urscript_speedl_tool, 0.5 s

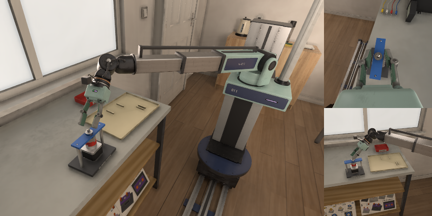R -224 432 520, -16 63 -76, -98 1 21, 37. Camera 604, 4 56 83, 100 -7 0

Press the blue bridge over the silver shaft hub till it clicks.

speedl(in_tool([0.046, -0.002, -0.148, 0.00, 0.00, 0.00]), a=5)
rq_move(70)
